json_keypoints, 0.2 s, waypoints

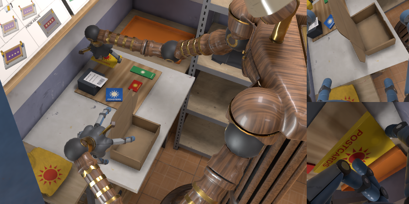R 719 -622 130, -13 -42 -90, -27 -86 44, 0, tips 0 34 118, 81 0 181, 0 -2 161, -82 0 181. L 560 53 314, -20 -72 -67, -98 8 20, 195, tips 0 110 179, 110 0 179, 0 -110 179, -110 0 179. Base. Camera 338 896 1555, 3 -65 -76, -99 -14 7
{"right": {"points": [734.8, -571.7, 237.5, 722.1, -613.7, 125.4, 716.7, -630.9, 134.2], "thumb": [0.0, 33.8, 117.9], "index": [81.0, -0.2, 181.0], "middle": [0.0, -1.7, 160.6], "ring": [-81.6, -0.2, 180.9]}, "left": {"points": [583.5, 139.2, 394.3, 454.6, 62.1, 335.6, 664.9, 44.5, 292.3], "thumb": [0.0, 109.7, 178.8], "index": [109.8, 0.0, 178.8], "middle": [0.0, -109.8, 178.8], "ring": [-109.8, 0.0, 178.8]}, "base": [0.0, 0.0, 0.000]}

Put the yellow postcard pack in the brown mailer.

{"right": {"points": [735.2, -571.6, 238.0, 722.2, -613.5, 125.9, 716.9, -630.7, 134.7], "thumb": [0.0, 34.5, 120.8], "index": [68.6, 0.0, 180.9], "middle": [0.0, -9.7, 155.4], "ring": [-69.1, 0.0, 180.8]}, "left": {"points": [583.3, 139.3, 394.3, 454.4, 62.1, 335.7, 664.7, 44.5, 292.4], "thumb": [0.0, 109.8, 178.8], "middle": [0.0, -109.9, 178.8]}, "base": [0.0, 0.1, 0.000]}
